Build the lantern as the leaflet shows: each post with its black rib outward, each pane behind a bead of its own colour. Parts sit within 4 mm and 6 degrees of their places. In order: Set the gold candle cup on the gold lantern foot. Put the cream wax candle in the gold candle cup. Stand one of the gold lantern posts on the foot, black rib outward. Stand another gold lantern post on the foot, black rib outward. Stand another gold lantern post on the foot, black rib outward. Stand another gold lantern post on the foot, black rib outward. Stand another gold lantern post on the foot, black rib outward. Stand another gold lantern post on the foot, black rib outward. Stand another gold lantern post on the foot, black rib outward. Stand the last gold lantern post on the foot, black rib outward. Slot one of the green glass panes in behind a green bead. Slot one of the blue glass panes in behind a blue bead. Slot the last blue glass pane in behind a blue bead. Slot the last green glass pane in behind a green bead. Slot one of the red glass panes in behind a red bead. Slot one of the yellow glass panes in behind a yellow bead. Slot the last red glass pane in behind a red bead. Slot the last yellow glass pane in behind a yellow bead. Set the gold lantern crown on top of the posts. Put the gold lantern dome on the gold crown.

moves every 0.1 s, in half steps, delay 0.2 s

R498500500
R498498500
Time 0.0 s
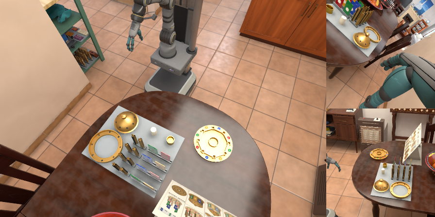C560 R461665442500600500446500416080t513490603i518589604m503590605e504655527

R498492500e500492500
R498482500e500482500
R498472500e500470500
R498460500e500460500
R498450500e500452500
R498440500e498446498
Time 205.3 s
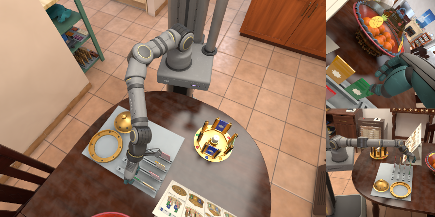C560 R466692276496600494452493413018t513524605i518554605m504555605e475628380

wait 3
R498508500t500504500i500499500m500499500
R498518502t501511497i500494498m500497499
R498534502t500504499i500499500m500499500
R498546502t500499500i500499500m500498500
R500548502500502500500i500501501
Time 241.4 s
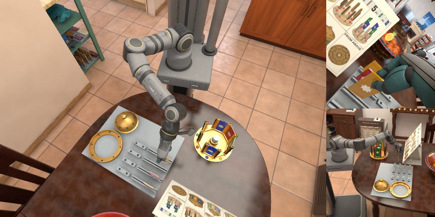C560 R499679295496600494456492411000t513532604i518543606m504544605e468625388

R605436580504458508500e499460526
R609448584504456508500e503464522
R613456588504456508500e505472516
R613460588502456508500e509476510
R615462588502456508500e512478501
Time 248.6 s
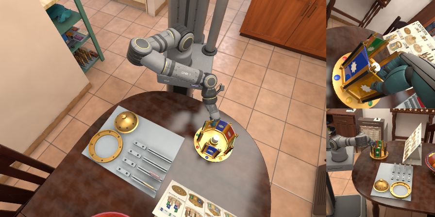C560 R556697340504600493523493403006t513528605i517545606m504549606e474624382

Rt500499500i501503499
hold
Ri500499499
R500488500
R500466500
R498434500
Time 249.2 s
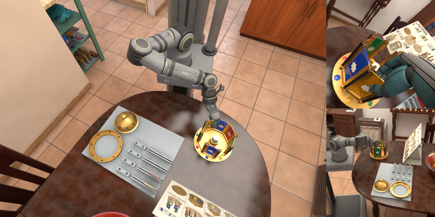C560 R556697340504600493523493403018t513523605i518554605m504554606e474623382

R498402498
R485388487504504500500e481458545
R464392468510510501500e479468545
R437422444516518503500e480486535
R413462421522526503500
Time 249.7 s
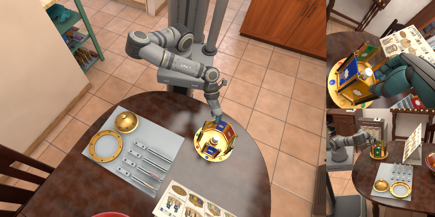C560 R555683339503600494522493403018t513524605i518555605m504555606e472616389

R396498406526532503500
R388518398526538503500
R384528396522540503500e499520486
R382528399514540503500e501526482
R382530399508540502500
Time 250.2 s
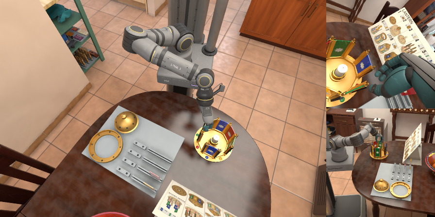C560 R540677326502600507506507400018t513524605i518555605m504555606e470617391

R382530401500540502500
R384530400492540504500
R384530400486540507500e507522480
R384530402480540509500e507528478
R384530402474540509500e509530475
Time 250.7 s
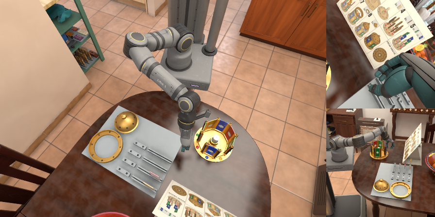C560 R516683304504599512477513404018t513524605i518555605m504555606e471622386

R388530406473536512500e511532475
R395528410477528511500e514536471
R409528423482520509500
R430530440
R454526461
